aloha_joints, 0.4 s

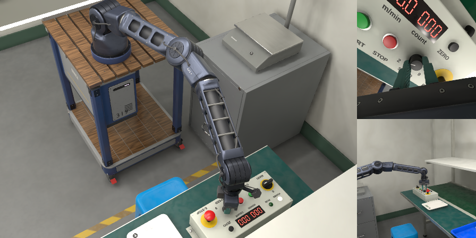R joints -12 76 -49 40 48 77 -71, 1146 -126 840, 0 -1 -100, 80 -59 0, 26. Camera 1637 -695 2111, -55 38 -74, 55 84 3
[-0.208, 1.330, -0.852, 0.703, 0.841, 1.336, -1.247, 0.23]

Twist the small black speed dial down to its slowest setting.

[-0.197, 1.318, -0.805, 0.707, 0.805, 1.319, -1.630, 0.14]
